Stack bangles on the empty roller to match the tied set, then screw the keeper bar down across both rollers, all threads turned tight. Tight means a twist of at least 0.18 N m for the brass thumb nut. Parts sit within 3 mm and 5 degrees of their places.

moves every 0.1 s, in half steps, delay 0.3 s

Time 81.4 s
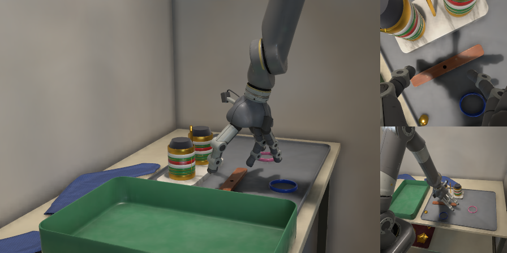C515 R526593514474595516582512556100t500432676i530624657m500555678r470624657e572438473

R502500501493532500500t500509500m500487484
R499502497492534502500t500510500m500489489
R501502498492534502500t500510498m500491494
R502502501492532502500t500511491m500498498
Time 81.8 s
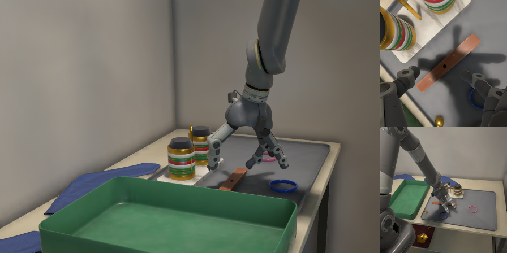C515 R526593514477596517593516532074t500442676i530624657m500539669r470624657e565439464

R499502497492532502500t500512486m500496499
R499502497492534502500t500512484m500498500
R500500500492534502500t500512488
R500500500492534502500t500509494
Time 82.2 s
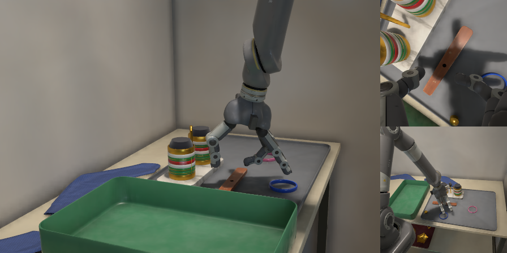C515 R526594513480597516598519505052t500454672i530624657m500530660r470624657e559441458

R501502498492532502500t500502502m500498500
R501502498494528501500t500496505i500497503m500495498r500497503
R502502501494522501500t500498500i500501500m500499500r500501500
R500502500497512501500t500501498m500501500
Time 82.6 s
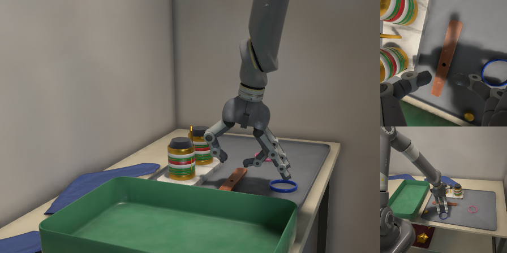C515 R526594513483597514595520478037t500468657i530624657m500528660r470624657e555444452

R500500500r500501499
R500498500500500500500t500504499
Rr500501499
R499502502498500499500
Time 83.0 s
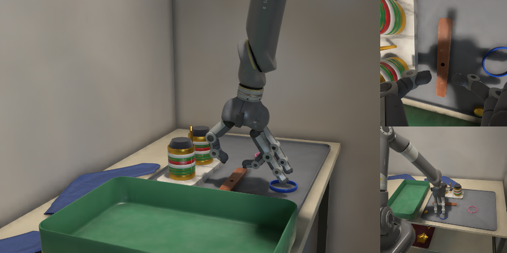C515 R526595513484598513591520464037t500466659i530625657m500526660r470624657e553445451

R495516504493500493500
R488530507487500487500
R487540508485498480500
R491540511485498480500
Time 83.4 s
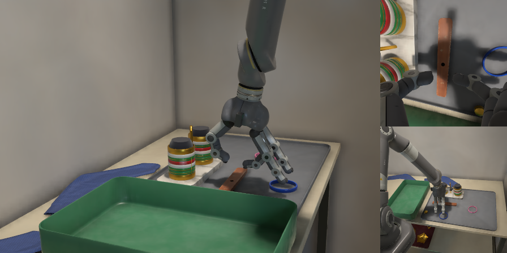C515 R526595513485598512591518464034t500469658i530625657m500527660r470623659e551448450

R496538507490500486500
R499532502
R500518500498500499500
hold
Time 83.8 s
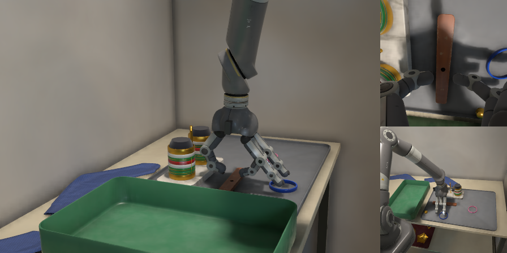C515 R524603515499600501593502463034t500470658i530625657m500527660r470623659e541462451

R500500500
hold
Rt500504500m500496500
Rt500512500m500489500
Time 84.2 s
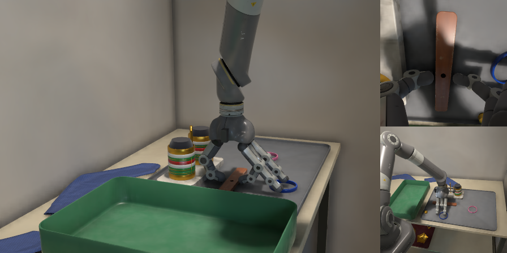C515 R524607515500600500593500463034t500470658i530625657m500527660r470623659e540464452

Rt500501499i500498501m500497499r500501499
Rt500501499i500499500m500498500r500502498
R500500500500502500500m500498499
Rt500502498i500497503m500494498r500499500
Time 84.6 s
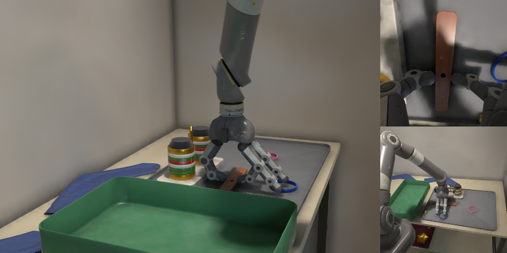C515 R524607515500600500593500463023t500475659i530624657m500522660r470623659e540463452

R500494500m500493498r500496503
R500468500t500501501i500501499m500500501r500503497
R500436500500498500500t500502500i500501499m500498500r500505495
R496410502t500505499i500496503m500495498r500504497
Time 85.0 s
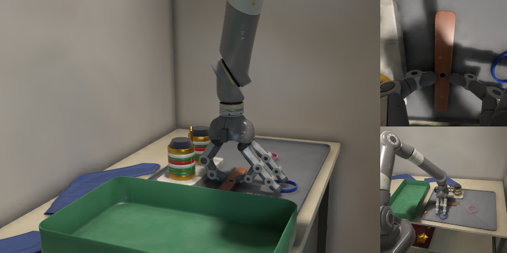C515 R524606515500600500593500462023t500474657i530622659m500520659r470618662e540463452

R491398506500502500500t500507497i500492506m500490495r500498502
R479400517m500491496r500494504
R466408525500504500500t500502501i500506496m500501502r500506494
R452426535498504499500t500499501i500508494m500503503r500508493
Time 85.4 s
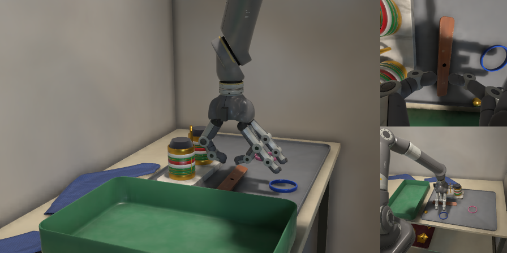C515 R523588515500600500593500462015t500477657i530619661m500516658r470618663e546453446

R445446543498504499500t500498502i500507494m500505504r500510492
R463474530t500501501
Rt500502501i500504497
Ri500505496
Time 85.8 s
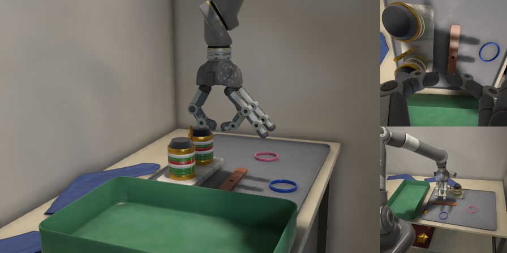C515 R513571523500600500591500460012t500479657i530622659m500515659r470624658e548451446

R500498500500500500500t500499500m500502500
R500480500t500491500i500501499m500511500
R500452500t500490500m500511500
R501424498t500491500
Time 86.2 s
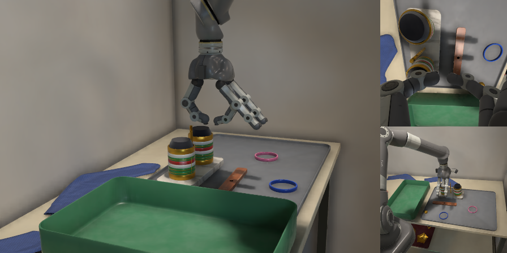C515 R512570524500600500591500459013t500481658i530625657m500516660r470625657e547451447

R500408500
R500402500
R502402501t500499500
R508448496
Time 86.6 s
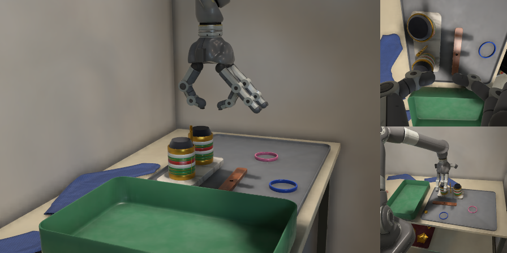C515 R512555524500600500591500459032t500471658i530624657m500527660r470625657e553445444

R518514488500498500500
R520566485
R520586485500498500500
R519596486
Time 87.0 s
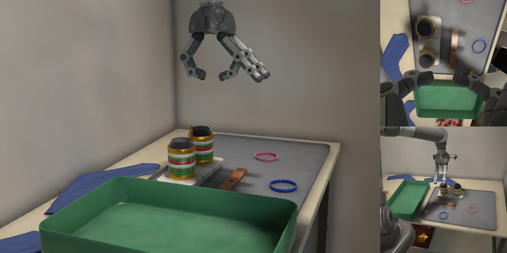C515 R514545522500600500592500460034t500470658i530624657m500527660r470625657e557439442

R519598486
R519596486500498500500
R519594486
R518594488
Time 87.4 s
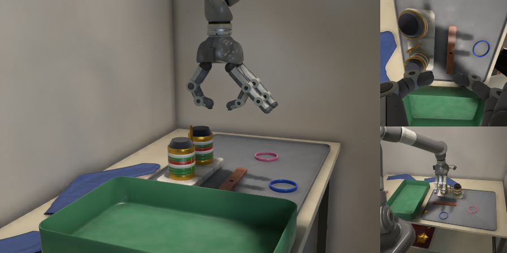C515 R518566519500600500592500461034t500470658i530624657m500527660r470625657e552445442

R518596488502498501500
R517586489
R513570492
R509544494
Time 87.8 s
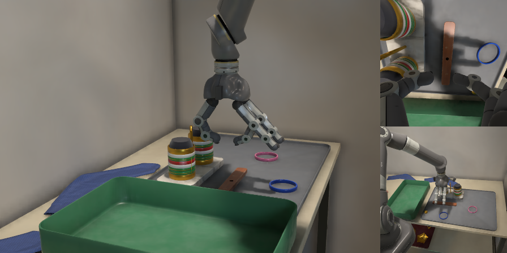C515 R522587516500600500593500462034t500470658i530624657m500527660r470625657e546453446

R502516497
R500500500
hold
hold
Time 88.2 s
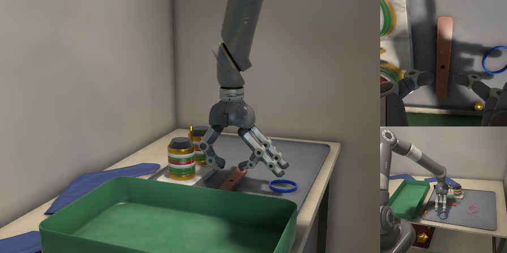C515 R524598515500600500593500462034t500470658i530624657m500527660r470625657e543458449

R499512502
R499532502
R500540500
R498536499
R500522500
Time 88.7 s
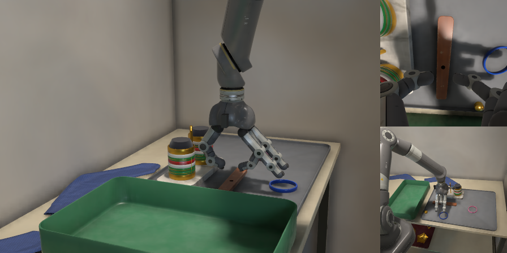C515 R524600515500600500593500462034t500470658i530624657m500527660r470625657e542460450

hold
hold
R501500498t500502500m500498500
Rt500511500m500490500
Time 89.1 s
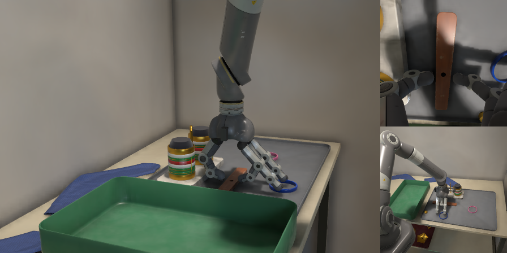C515 R524606515500600500593500462034t500470658i530624657m500527660r470625657e540463452

R500500500500502500500t500502500i500499500m500497499r500499500
Rt500503499i500496504m500495498r500497503
Rt500497500i500501499m500499500r500500499
Rt500500499i500500501m500496499r500499501
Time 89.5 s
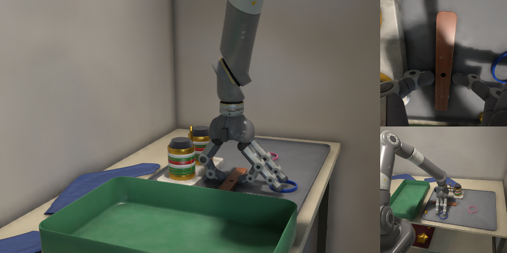C515 R524607515500600500593500462025t500474658i530624657m500523660r470625657e540463452

Rt500501500i500501499m500498501r500501499
Rt500505500i500502498m500496500
R500496500t500501500m500499500r500504496
R500494500500498500500t500503499i500497502m500495498r500500499
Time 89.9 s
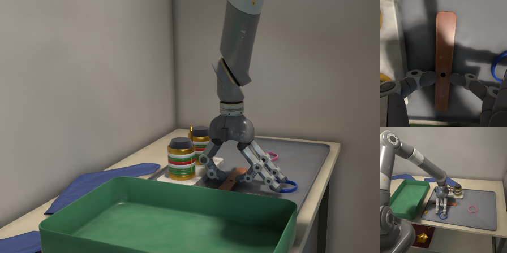C515 R524606515500600500592500461023t500474657i530623659m500520659r470621661e540463452

R500492500t500505497i500493506m500491495r500495504
R502488501i500493506m500490495r500493506
R500486500t500507497i500492506m500489495r500493505
R500484500i500492506r500495504
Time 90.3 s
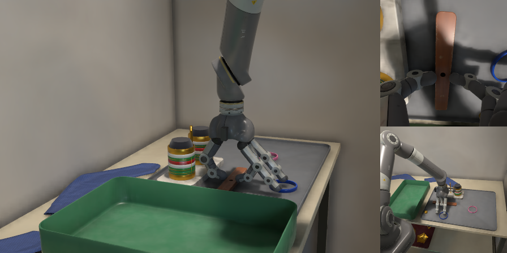C515 R524606515500600500593500462022t500475658i530622659m500520660r470620661e541462451

Ri500492506r500496503
R500496500i500492505r500494504
Ri500492505r500497502
Ri500492505
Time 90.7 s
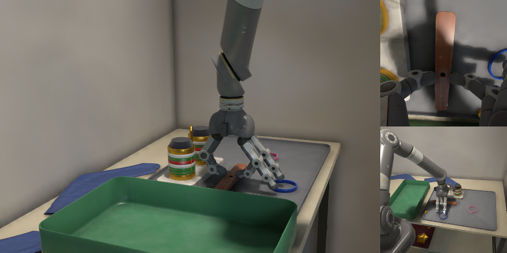C515 R524603515500600500593500462022t500475658i530613666m500520660r470611668e542460451

R500496500i500492505r500499501
R499472502
R499444502
R495426504500502500500i500499500r500501499
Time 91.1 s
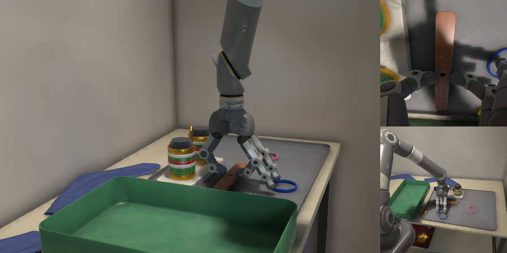C515 R524602515500600500593500462022t500475658i530604672m500520660r470607671e542460450

R489420509
R473416518498502499500
R465416527498504499500i500498501r500497501
R455430535i500497501r500495503
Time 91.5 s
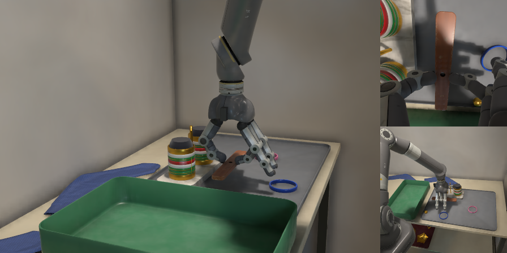C515 R523589516500600500592501462022t500475658i530599675m500520660r470606671e546452446

R447448539
R447468539500502500500i500497501r500494503
R453484534500502500500i500498501r500497502
R468492527500502500500
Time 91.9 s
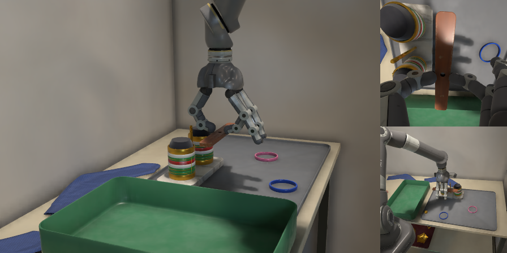C515 R514572522500600500592500460022t500475658i530597675m500520660r470604672e547451446

R479496517r500498501
R489500509r500500499
hold
Rr500499500
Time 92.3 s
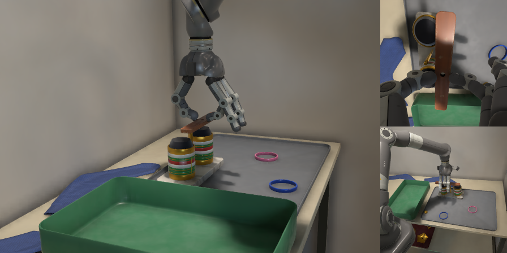C515 R505569529501600500591499459022t500475658i530595676m500520660r470601674e545456450

R500498500r500496502
hold
hold
R492500509
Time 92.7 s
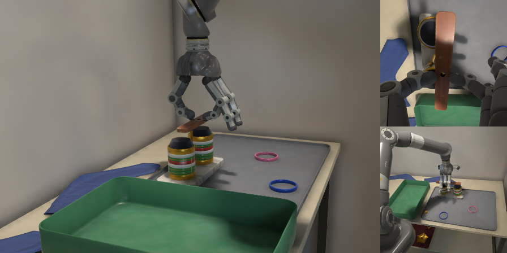C515 R504569530500600500591500459022t500475658i530595677m500520660r470600674e544456451

R481502518
R476504522
R479504520
R488504511
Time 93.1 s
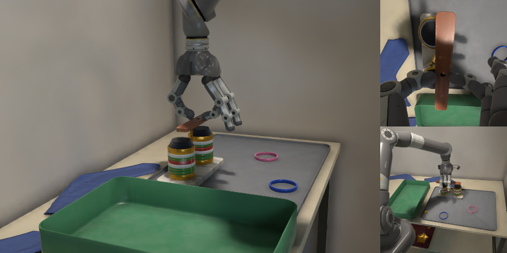C515 R503569531500600500591500459022t500475658i530595677m500520660r470596676e543458452

R498506503
R499508502
R500512500
R500518500
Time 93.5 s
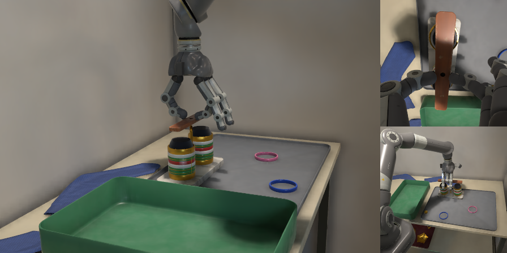C515 R499570534501600500591499459022t500475658i530595677m500520660r470596676e542461455

R500524500
R502524501
R502522501
R500512500
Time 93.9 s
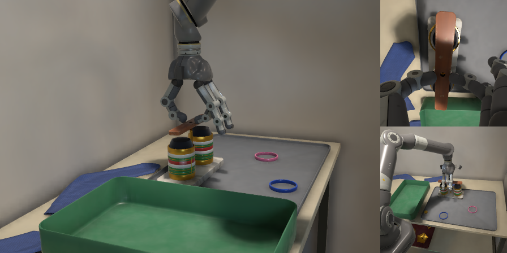C515 R499573534500600500591500459022t500475658i530595677m500520660r470596676e541463456

hold
hold
R500500500500502500500t500505497m500492496r500499500
Rt500502499m500497499
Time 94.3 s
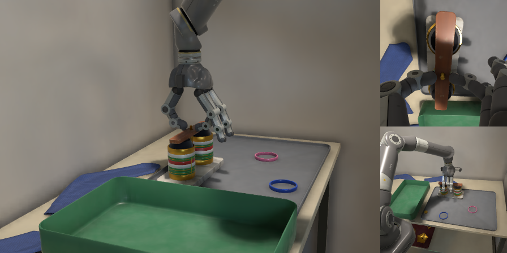C515 R499577535500600500591500459022t500475658i530595677m500520660r470596676e540465456

Rt500499500m500501500r500501500
R500496500t500498500m500502500r500501500
R500476500t500496500m500504500
R500454500t500492500i500509496m500509500r500508496
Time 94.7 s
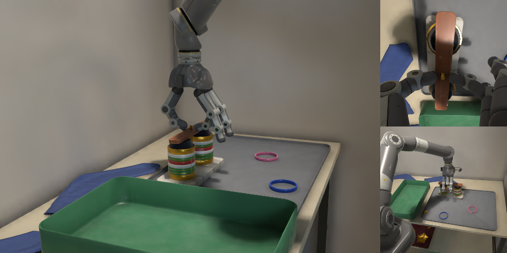C515 R499577535500600500591500458022t500475658i530595677m500520661r470595676e540465456

R501444498i500517491m500509500r500516491
R501448498i500523486r500521487
R500468500t500498500i500519487r500519487
Ri500512491
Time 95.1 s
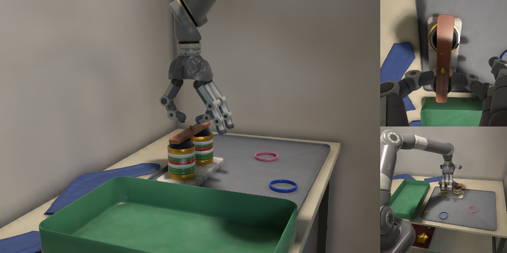C515 R499569534500600500591500458035t500469658i530602673m500527660r470603673e542461455

Ri500508493r500508493
hold
Rr500503497
Rt500493507i500502498m500507506
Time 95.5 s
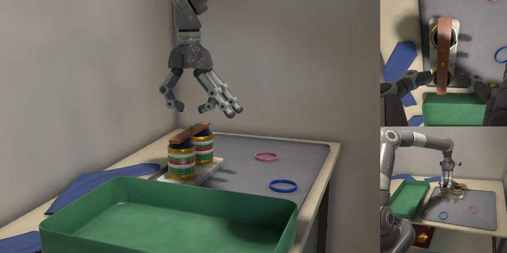C515 R499565535500600500591500458040t500467658i530621660m500531661r470621660e543459454

Rt500476518m500525517
Rt500457520m500546519
Rt500452512m500551510
Rm500535502
